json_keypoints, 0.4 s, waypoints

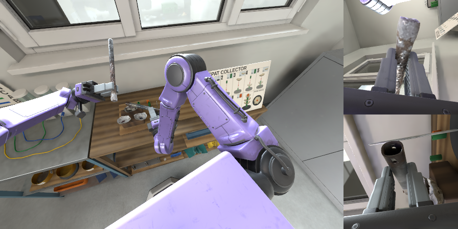R 510 -126 116, 99 -12 0, 0 -2 -100, 21. L 533 -3 318, -41 -88 22, 29 -36 -88, 17. Camera 116 -36 621, 51 -29 -81, -48 -87 0
{"right": {"points": [391.3, -111.4, 115.9, 510.3, -125.8, 137.0, 510.4, -126.4, 95.7]}, "left": {"points": [583.2, 103.3, 291.2, 538.9, -9.2, 301.6, 528.1, 4.0, 334.1]}}

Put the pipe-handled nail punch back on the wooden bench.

{"right": {"points": [382.8, -111.9, 188.2, 496.5, -147.5, 205.6, 498.6, -145.0, 185.8]}, "left": {"points": [553.9, 135.0, 258.5, 531.2, 23.9, 299.1, 532.0, 32.2, 317.3]}}
